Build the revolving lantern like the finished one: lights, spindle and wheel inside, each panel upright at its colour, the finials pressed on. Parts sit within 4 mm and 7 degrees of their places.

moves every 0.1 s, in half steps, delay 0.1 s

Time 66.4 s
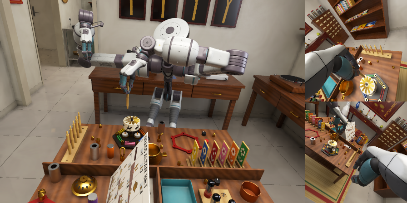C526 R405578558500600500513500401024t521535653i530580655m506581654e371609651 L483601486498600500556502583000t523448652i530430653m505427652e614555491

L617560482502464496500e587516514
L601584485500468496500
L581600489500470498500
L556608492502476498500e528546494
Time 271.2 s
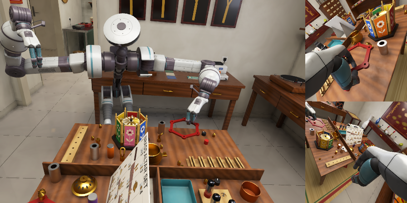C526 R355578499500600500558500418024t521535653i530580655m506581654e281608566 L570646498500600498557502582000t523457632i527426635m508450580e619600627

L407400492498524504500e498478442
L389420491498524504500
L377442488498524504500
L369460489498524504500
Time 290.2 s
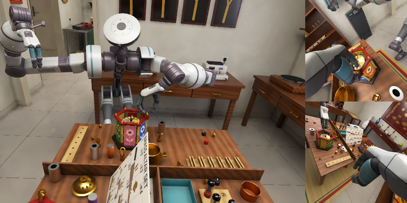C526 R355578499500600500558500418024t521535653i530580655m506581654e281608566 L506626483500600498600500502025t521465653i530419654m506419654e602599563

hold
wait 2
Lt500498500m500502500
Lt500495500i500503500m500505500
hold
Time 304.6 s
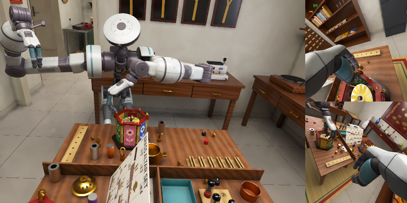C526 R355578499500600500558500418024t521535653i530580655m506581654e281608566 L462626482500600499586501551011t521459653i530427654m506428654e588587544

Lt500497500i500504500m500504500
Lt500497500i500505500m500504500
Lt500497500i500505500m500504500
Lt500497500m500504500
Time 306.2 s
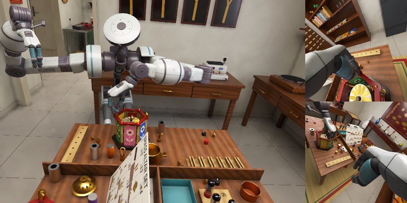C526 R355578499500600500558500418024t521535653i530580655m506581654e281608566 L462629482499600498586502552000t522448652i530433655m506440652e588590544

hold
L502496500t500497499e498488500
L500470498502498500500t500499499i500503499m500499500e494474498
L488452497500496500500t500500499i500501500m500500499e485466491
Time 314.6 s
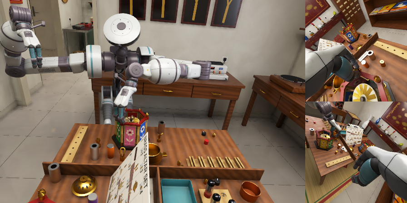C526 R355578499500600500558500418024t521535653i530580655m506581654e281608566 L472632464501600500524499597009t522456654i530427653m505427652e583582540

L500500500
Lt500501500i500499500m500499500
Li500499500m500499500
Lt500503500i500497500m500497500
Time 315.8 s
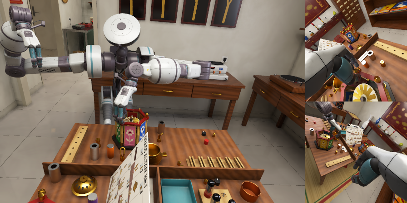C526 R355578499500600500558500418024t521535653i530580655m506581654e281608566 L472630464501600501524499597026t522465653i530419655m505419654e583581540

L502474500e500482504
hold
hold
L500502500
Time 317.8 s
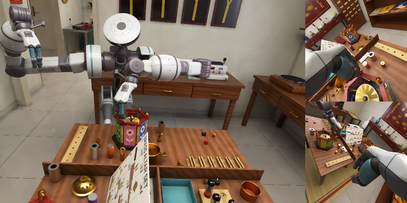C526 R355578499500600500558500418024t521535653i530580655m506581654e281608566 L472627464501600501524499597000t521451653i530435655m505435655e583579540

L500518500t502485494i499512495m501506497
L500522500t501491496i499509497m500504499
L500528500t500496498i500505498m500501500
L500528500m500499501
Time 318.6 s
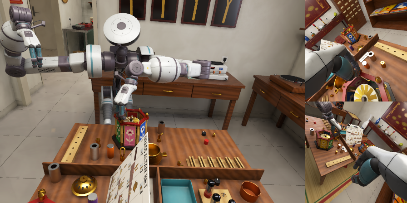C526 R355578499500600500558500418024t521535653i530580655m506581654e281608566 L472629464501600499524500597000t522450652i531435655m506440652e583580540

L510448501502498500500t500501500i500500499m500500499e503466510
L524438506t500504501i500494500m500494500e511466521
L559452516500496500500t500508501i500492500m500488501e539486543
L592478524500494500500t500511501i500489500m500485502e563500568
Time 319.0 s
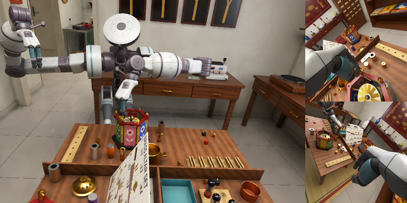C526 R355579499500600500558500419024t521535653i530580655m506581654e281608566 L475619465501600501523499597000t521452653i530432655m506437653e586575545

L618496530500492502500t500513500i500489500m500486501e576514587
L626506532500490500500t500513500i499489500m500488501e579520597
L631510533500488500500t500509500i499492500m500491501e573520603
L629512534500488500500t500504500m500495500e565522604
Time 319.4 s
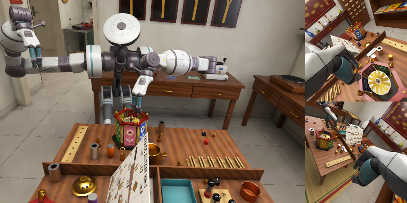C526 R355578499500600500558500419024t521535653i530580655m506581654e281608566 L499618472501600500517500599028t521467653i530419655m506419654e601579564

L629510534502486500500t500499500i500498500e561524606
L629512534502486500500t500499500e553524607
L629512534502486500500t500499500e547522607
L629510534500486498500e539522608
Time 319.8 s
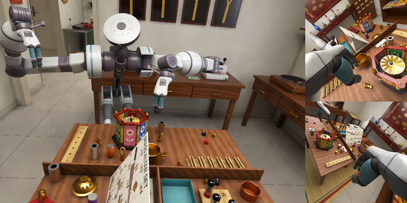C526 R355578499500600500558500418024t521535653i530580655m506581654e281608566 L525621479500600500508500600032t521469653i530416655m506416654e612584587

L631510533500484498500e533522606
L631512533500484500500e527520604
L628510532500484500500
L628510532500484500500
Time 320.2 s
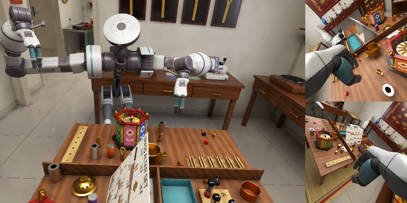C526 R355578499500600500558500419024t521535653i530580655m506581654e281608566 L552623487500600500497500600032t521469653i530416655m506416654e617588609

L629512534500486498500
L629516534500486498500
L629520534500486500500
L626528532500486500500
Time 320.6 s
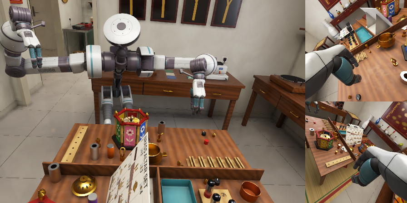C526 R355578499500600500558500418024t521535653i530580655m506581654e281608566 L578626494500600500487500599032t521468653i530416655m506416654e619593627

L622540532502486500500
L616552530500486498500
L606570527500488498500
L592588524500490498500
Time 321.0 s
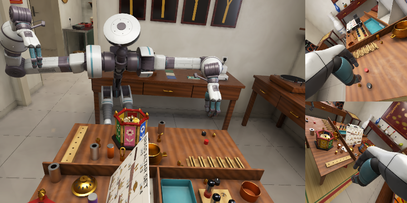C526 R355578499500600500558500418024t521535653i530580655m506581654e281608566 L603635501500600500477500597032t521468653i530416655m506416654e618596640

L567600518500490500500
L545604511500492500500
L522590507500494498500
L508570503
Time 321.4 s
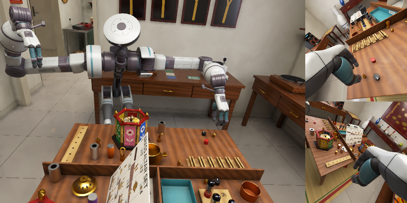C526 R355578499500600500558500418024t521535653i530580655m506581654e281608566 L616655505499600501471499596032t521468653i530416655m506416654e617598645

L500538500
L500514500
hold
hold
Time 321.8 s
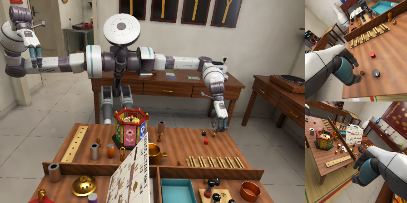C526 R355578499500600500558500418024t521535653i530580655m506581654e281608566 L616662505501600500471500596032t521468653i530416655m506416654e617599645

hold
L494510496
L490524495498500502500
L488538495
L494542498
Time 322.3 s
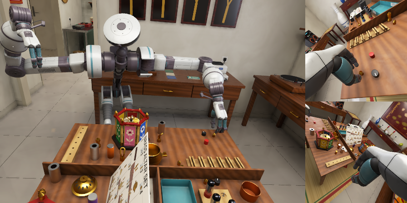C526 R355578499500600500558500418024t521535653i530580655m506581654e281608566 L615665504500600500471500596032t521468653i530416655m506416654e617599644

L496542500
L500536500
L500522500
hold
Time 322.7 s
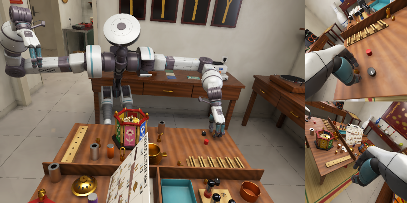C526 R355578499500600500558500418024t521535653i530580655m506581654e281608566 L614673504500600500471500596032t521468653i530416655m506416654e617600643

hold
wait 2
Lt500496500i500503500m500503500
Lt500495500i501503500m499504499
Lt500495500i501504500m499504499
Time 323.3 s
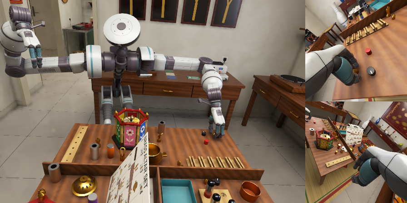C526 R355578499500600500558500418024t521535653i530580655m506581654e281608566 L614673504500600500471500596029t521467653i530417655m506417654e617600643

Lt500495500i501504500m500504499
Lt500494500i500504500m500504500
Lt501494500i500505499m500504500
Lt501494499i500505498m500504499
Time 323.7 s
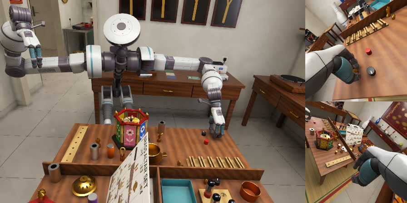C526 R355578499500600500558500418024t521535653i530580655m506581654e281608566 L614673504500600500471500596017t522460653i531422655m505422653e617600643

Lt501493499i500505498m500505498
Lt501493499i500504499m501505498
Lt500493499
Lt499492498m501504499
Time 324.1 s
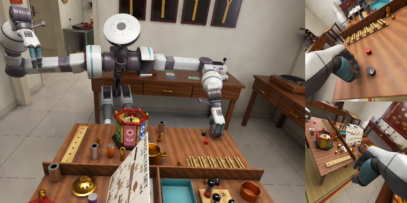C526 R355578499500600500558500418024t521535653i530580655m506581654e281608566 L614673504500600500471500596009t523456653i531427653m506426652e617600643

Lt499491498
L500498500
L500480500
L496456500
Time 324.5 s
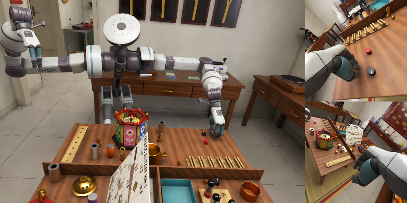C526 R355578499500600500558500418024t521535653i530580655m506581654e281608566 L614673504500600500471500596009t523455654i531426653m506425653e617600643

L478430499500504500500
L452420499500510498500
L418422499500516498500
L392434499502520500500
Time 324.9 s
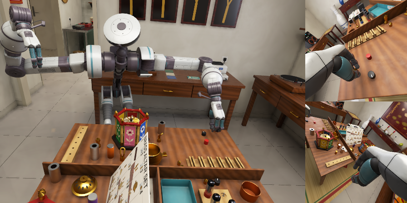C526 R355578499500600500558500418024t521535653i530580655m506581654e281608566 L608659504500600499475501597009t523455654i531426653m506425653e617599644

L376446500502522502500
L370454501502524502500
L370458501500526500500e505494460
L368458499500528500500e505490450
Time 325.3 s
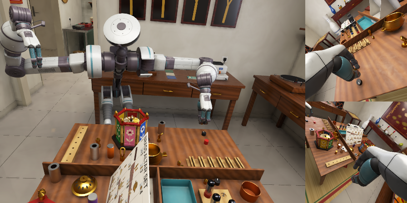C526 R355578499500600500558500418024t521535653i530580655m506581654e281608566 L583647504500600500490501600009t523455654i531426653m506425653e618598638

L370456499500528502500
L368458499502528502500
L370458499502530502500
L370456499500530502500e499488420
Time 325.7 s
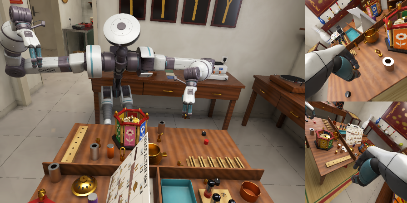C526 R355578499500600500558500418024t521535653i530580655m506581654e281608566 L556639503501600500510500599009t523455654i531426653m506425653e619597625

L370458499500530502500e492482408
L368458501500528500500e487480399
L368458499502526500500e485476393
L370458499500524502500
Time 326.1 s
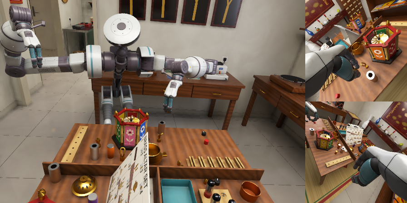C526 R355578499500600500558500418024t521535653i530580655m506581654e281608566 L529630502501600499530500595009t523455654i531426653m506425653e617593605

L372458499500522502500
L378464500500520502500e465472390
L394478501500516502500
L414498502500512502500
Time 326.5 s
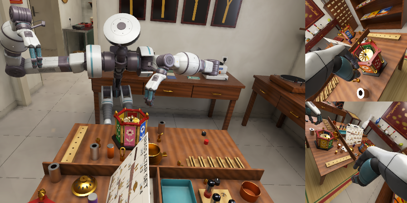C526 R355579499500600500558500418024t521535653i530580655m506581654e281608566 L503622501501600499544500590009t523455654i531426653m506425653e611587582

L446518502
L476532500500504500500
L494526500
hold
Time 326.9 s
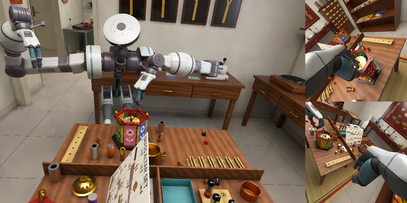C526 R355578499500600500558500419024t521535653i530580655m506581654e281608566 L493626501501600500548500588009t523455654i531426653m506425653e608589575

hold
hold
hold
hold
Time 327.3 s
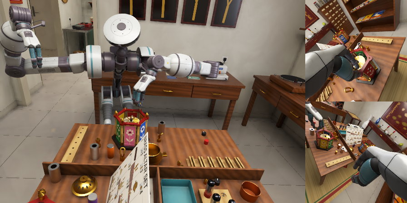C526 R355578499500600500558500418024t521535653i530580655m506581654e281608566 L493626501501600499548500588009t523455654i531426653m506425653e608589576

L502502500
L500504502
L500508504
L500510502498500498500
L500512500
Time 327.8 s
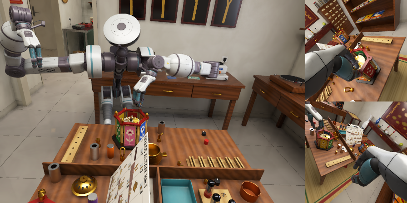C526 R355578499500600500558500418024t521535653i530580655m506581654e281608566 L493627502501600499548500588009t523455654i531426653m506425653e609590576

L500512500
L500510500
L500510502
L500510502
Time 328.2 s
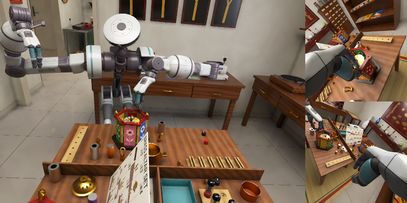C526 R355578499500600500558500418024t521535653i530580655m506581654e281608566 L493630502502600499548500588009t523455654i531426653m506425653e609591576

L500510500
L500508498
hold
L500500500
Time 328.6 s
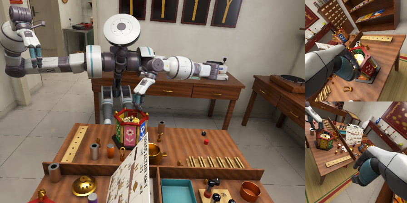C526 R355578499500600500558500418024t521535653i530580655m506581654e281608566 L493631502502600499548501588008t523454654i531426653m506425653e609592576

hold
hold
hold
hold
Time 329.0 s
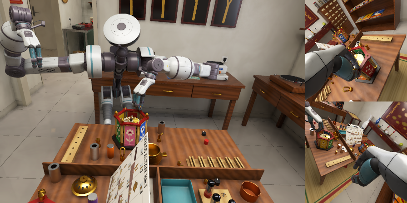C526 R355578499500600500558500418024t521535653i530580655m506581654e281608566 L493631502502600499548500588008t523454654i531426653m506425653e609592576

hold
Lt499493498m500503499
Lt500497500i500501500m500501500
L500500500t500501500i500499500m500499500
hold
Li500499500
